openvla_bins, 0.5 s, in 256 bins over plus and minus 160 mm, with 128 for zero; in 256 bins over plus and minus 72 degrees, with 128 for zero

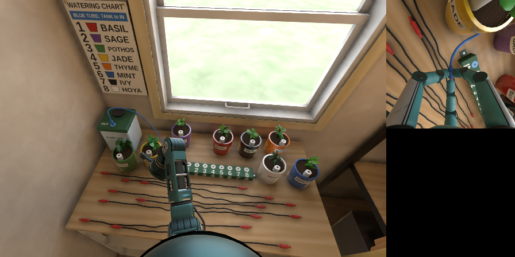R -112 198 826, 6 43 90, 86 -48 17, 13, tips 0 -12 150, 11 6 151, -17 10 149. Base. Head 6 48. Camera 838, 0 -66 -75

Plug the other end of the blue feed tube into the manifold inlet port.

114 114 128 156 99 86 0 128 128 128 128 128 128 128 128 128 128 128 128 128 128
